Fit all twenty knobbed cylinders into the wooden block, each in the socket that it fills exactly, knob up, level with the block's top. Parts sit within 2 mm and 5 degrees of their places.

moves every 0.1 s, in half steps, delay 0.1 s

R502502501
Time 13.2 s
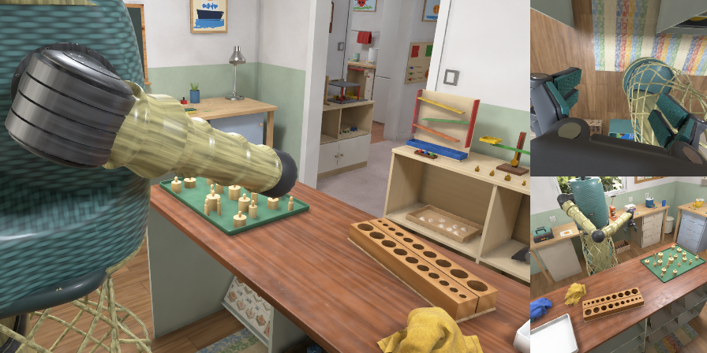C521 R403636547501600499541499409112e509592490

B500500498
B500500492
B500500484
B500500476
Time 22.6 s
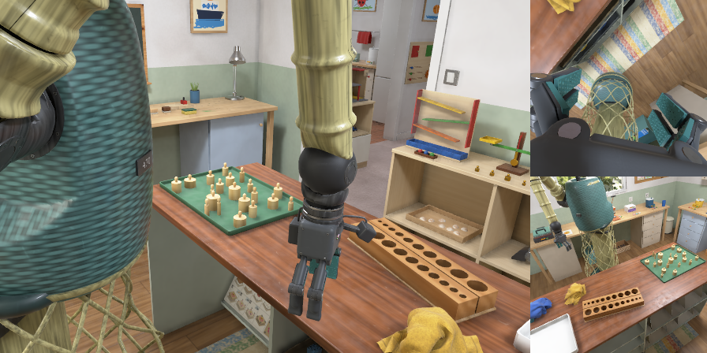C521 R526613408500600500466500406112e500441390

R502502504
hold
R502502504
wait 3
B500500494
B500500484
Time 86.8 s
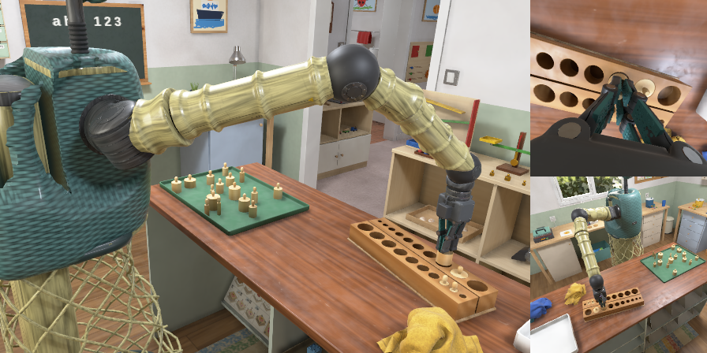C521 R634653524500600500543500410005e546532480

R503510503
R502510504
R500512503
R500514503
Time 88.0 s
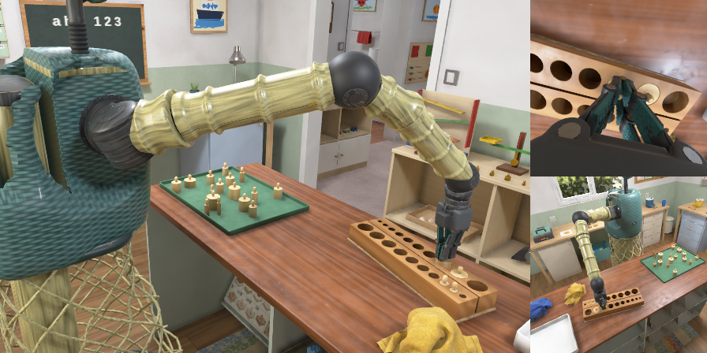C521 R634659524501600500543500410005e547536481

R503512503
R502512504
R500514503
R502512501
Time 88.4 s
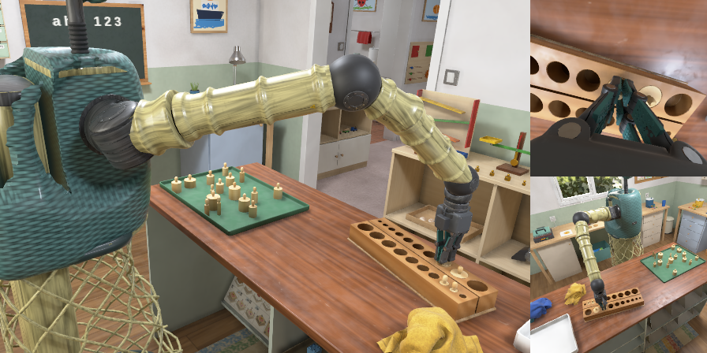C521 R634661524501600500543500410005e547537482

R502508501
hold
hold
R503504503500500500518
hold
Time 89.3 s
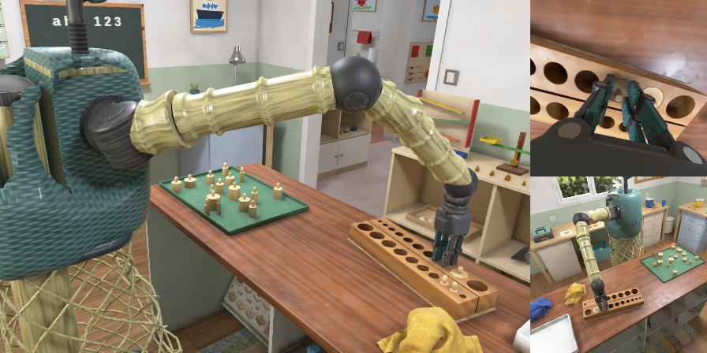C521 R634663525501600500543500410024e548538482

hold
hold
R502488501
R502468501
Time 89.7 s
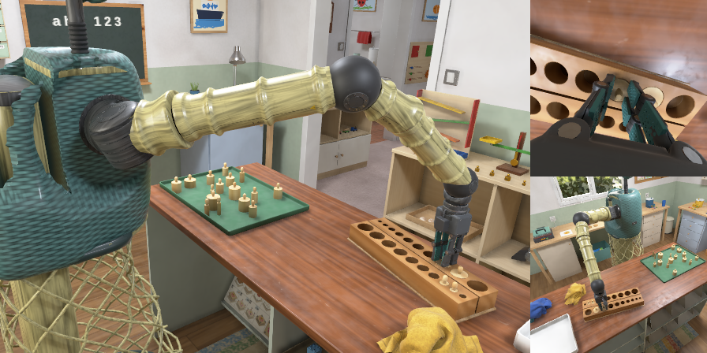C521 R634662524501600500543500410024e548538482

R499446504
R495434509
R481448518
R462470531e476444482
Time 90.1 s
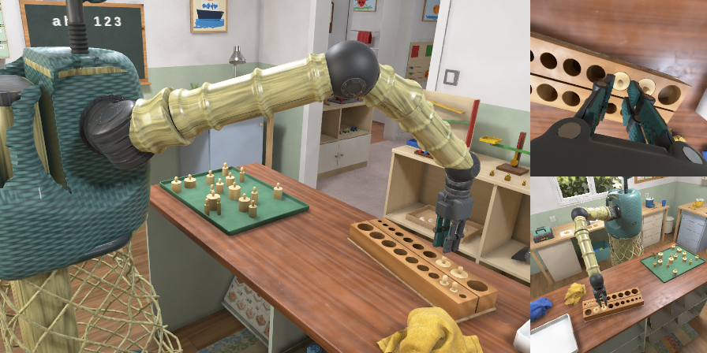C521 R633650525501600500543500410024e545530480

R441488547499498502500e475444489
R425498559e474440499
R418500566500498500500e474440509
R414500568500496500500e474440515
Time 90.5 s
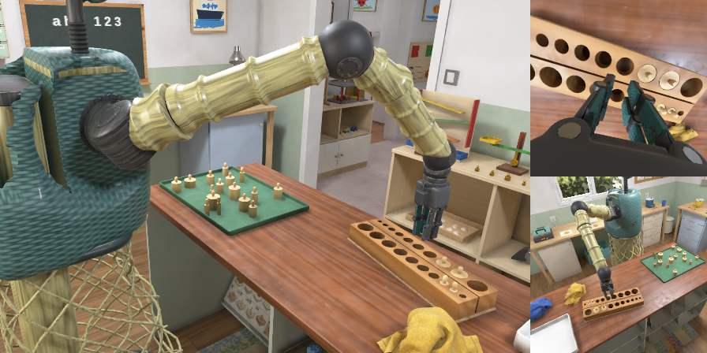C521 R619647536501600500544500410024e541521482

R412502567e474444520
R415502567499498502500e473446524
R412504567e475450529
R414502568500498503500
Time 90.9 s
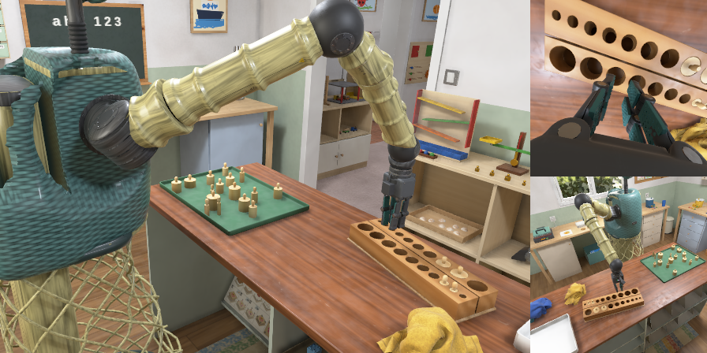C521 R599647550501600500545499411024e537511489

R414502568500496503500
R414504568
R415502567500498500500e469454545
R415502567500498500500e467456543
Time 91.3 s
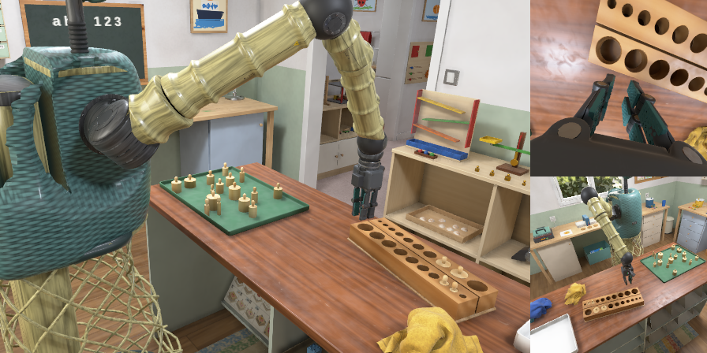C521 R579647565501600500547499412024e533503501

R414502565e467458550
R414504565500496503500e464460553
R414504568e461462556
R414504568500498500500e460464558
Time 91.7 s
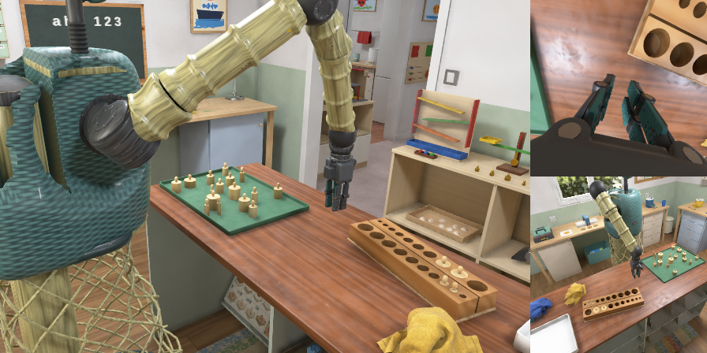C521 R557647582501600500549499413024e526495519

R415502567500498500500e457464561
R414502565e455466561
R415502567500498503500
R415502567500496503500
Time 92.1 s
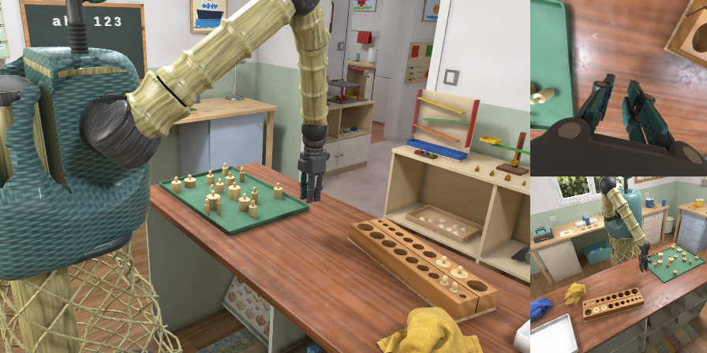C521 R540647594501600500550499414024e520492531

R415504567500496500500
R414504568
R412502567500498500500e446478559
R417502565e448480553
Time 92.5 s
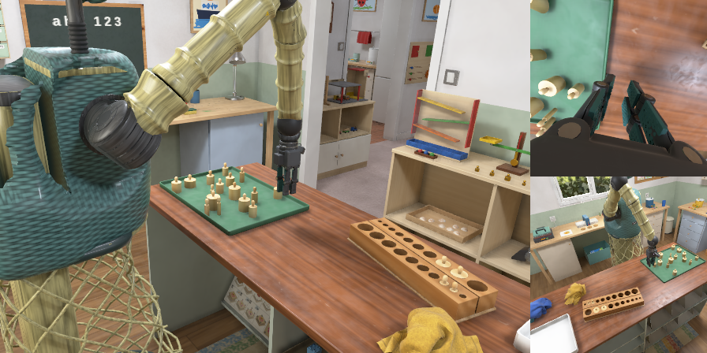C521 R518647611501600499552499415024e507488551

R417504565502498501500e441482555
R414504568500496503500e437484557
R414502568e436484555
R415502567502498501500e435486553
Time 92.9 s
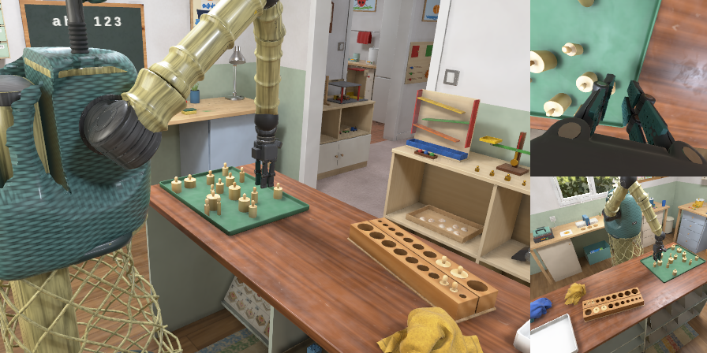C521 R498647625501600499554499416024e496488565

R417504565502498501500e434488551
R415504567500496500500e432492550
R414504568
R414504568502498501500
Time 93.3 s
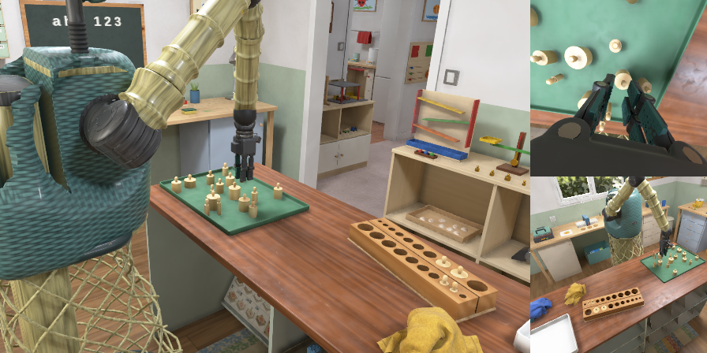C521 R479647640501600499556499417024e483489578

R415502567502498501500
R419502565e436500540
R423504560500498500500e448502532
R431508554502496501500e473510524
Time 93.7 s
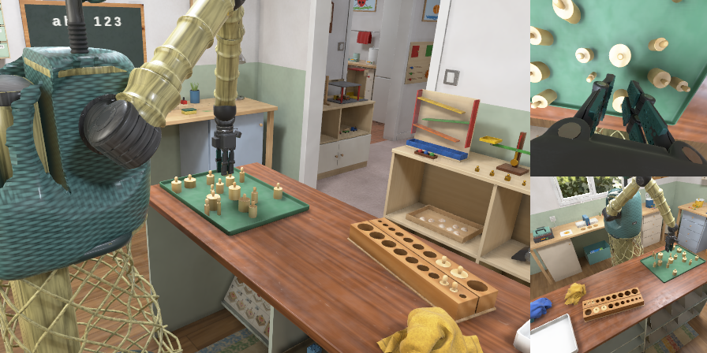C521 R462647652501600500556499417024e474491586

R449522540e501522520
R467538529e517534520
R484552518e524542518
R493558508e528542514
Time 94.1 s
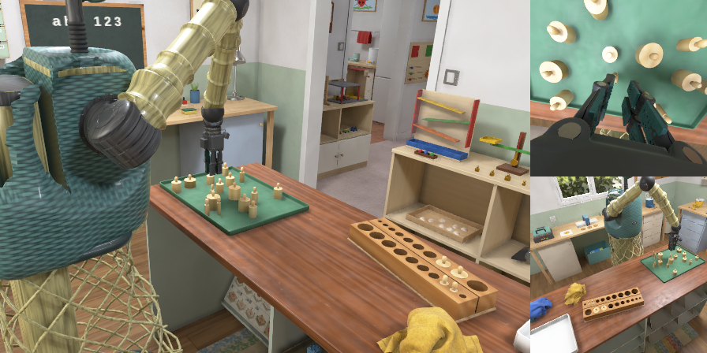C521 R452654661500600500558499418024e477502593

R500548503e521530510
R502532501e506512505
R502518501
hold
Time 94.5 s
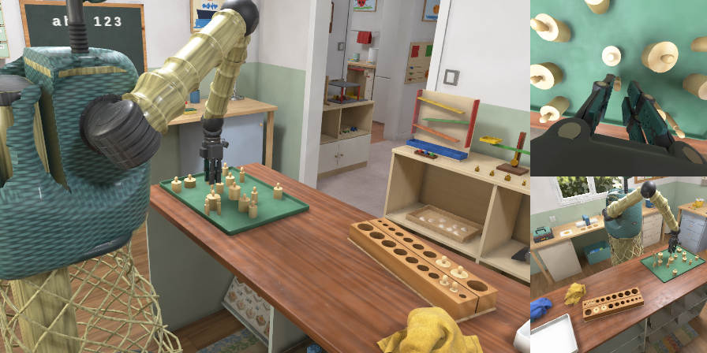C521 R451661661500600500558500418024e482510595

hold
hold
R500510503e493492499
R499516504e502504501
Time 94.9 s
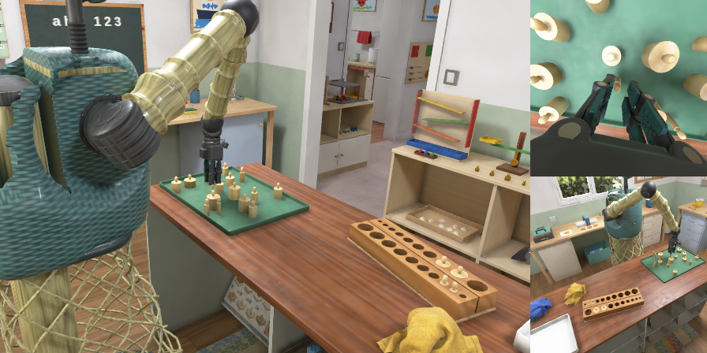C521 R451661661500600500558500418024e482509595

R499524504e507512504
R500530503e502510507
R500528503e496508507
R500520503e497502503
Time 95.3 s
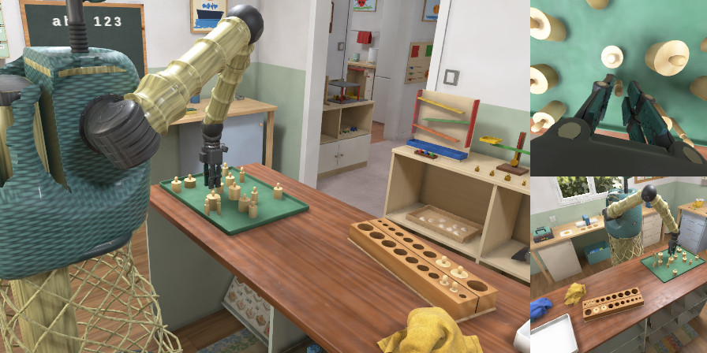C521 R451667661500600500558500418024e486516597

Re494496500
hold
hold
hold
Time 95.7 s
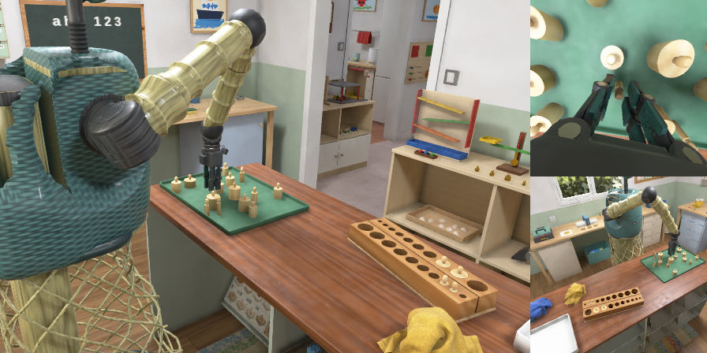C521 R451668661500600500558500418024e488517597

R502504501500500500476
hold
hold
hold
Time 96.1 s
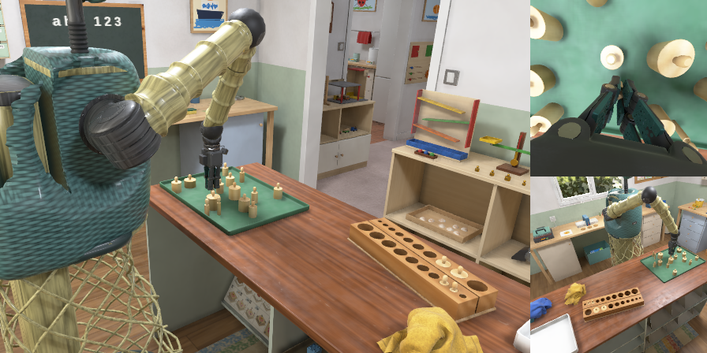C521 R451668661500600500558500418006e487517597

R502494501
R502480501
R511460494
R521442482
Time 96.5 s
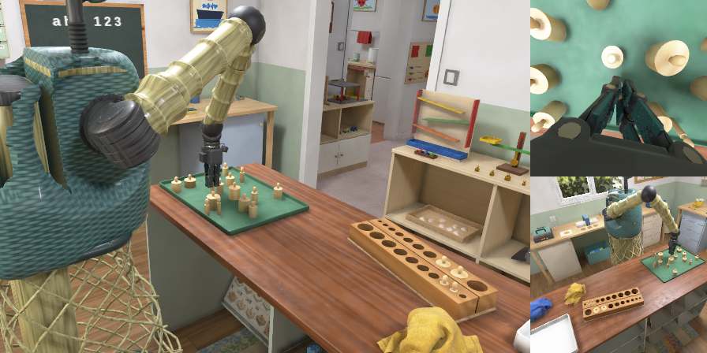C521 R452663660500600500558500418005e488513594

R539436465e524436439
R556442448e536438425
R570456439499502502500e537442421
R575468433e537448421
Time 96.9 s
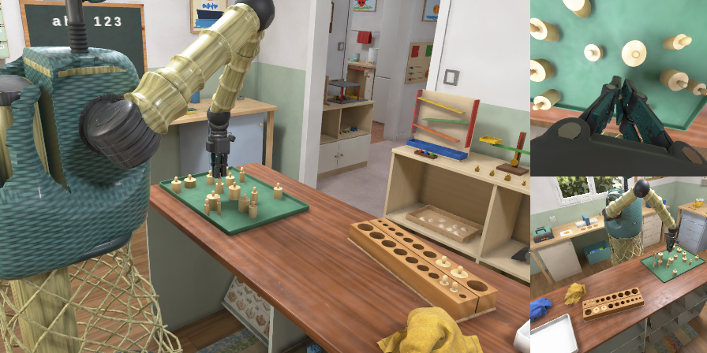C521 R463650650500600501557500418005e496502580

R575478430497502500500e536456422
R576486428e533460423
R577492430500502500500e532466424
R579496428500504500500e530468423
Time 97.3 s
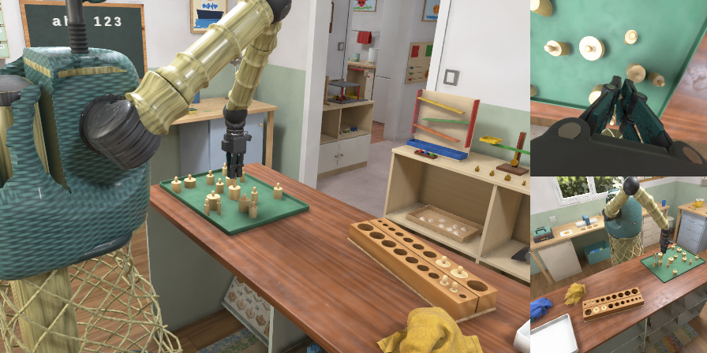C521 R479645634500600501556501417005e507497563

R577500427e527472423
R579502428e527476423
R577502430497502500500e526480422
R577502430e524482420
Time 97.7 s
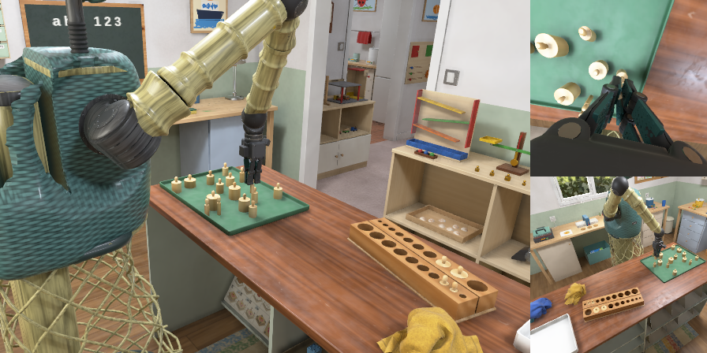C521 R495645619500600501555501416005e514495550

R576504428498502499500e521482418
R576502428e521484415
R577502430498502499500e518486412
R577504430500504500500e517490411
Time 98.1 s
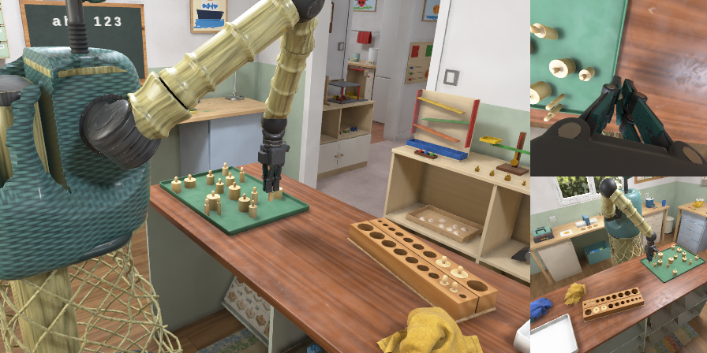C521 R514645600500600500553500415005e524495527

R576504428e515492410
R579502428e511492409
R577502430498502499500e508496409
R577504430e507500407
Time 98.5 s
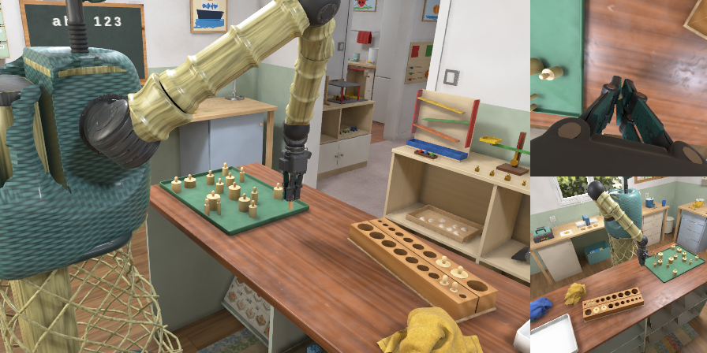C521 R531645584500600501552501414005e529498507

R577502430497502500500e502500409
R579502428e501504408
R577504430498502499500e498506411
R577504430498504499500e495506411
